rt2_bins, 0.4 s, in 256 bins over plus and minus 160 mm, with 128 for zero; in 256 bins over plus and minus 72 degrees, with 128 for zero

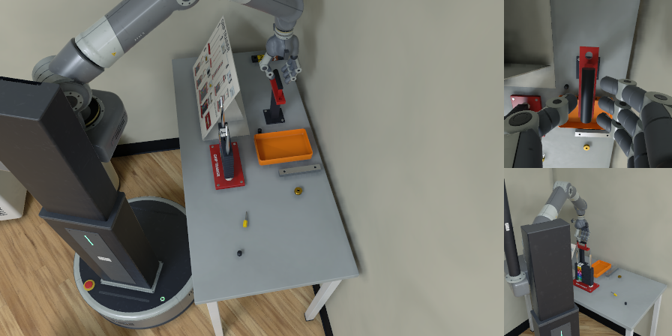R 513 -519 980, 0 0 -100, 34 -94 0, 29, tips 0 -28 176, 30 25 178, 0 25 178, -30 25 178. Base. Camera -561 -576 1981, 54 7 -84, 17 -99 3

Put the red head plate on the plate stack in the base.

0 128 128 112 128 128 128 205 128 128 128 128 128 128 128 128 128 128 128 128 128 128 128
